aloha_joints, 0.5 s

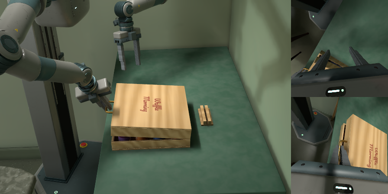R joints 68 81 -122 136 -132 27 -42, 302 -277 894, 13 51 -85, 93 23 29, 8. L joints 69 24 -110 142 45 -83 91, 319 37 929, 10 -19 -98, 52 85 -11, 80. Torso joints 847. Base. Camera 811 -1515 1751, -23 82 -52, 97 24 -5
[1.203, 0.423, -1.913, 2.479, 0.790, -1.445, 1.591, 0.63, 1.181, 1.414, -2.135, 2.379, -2.301, 0.478, -0.733, 0.06, 0.847, 0.000, 0.000, 0.000]

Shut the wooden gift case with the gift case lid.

[1.202, 0.423, -1.914, 2.480, 0.789, -1.446, 1.592, 0.63, 1.131, 1.400, -2.125, 2.356, -2.370, 0.443, -0.674, 0.05, 0.847, 0.000, 0.000, 0.000]
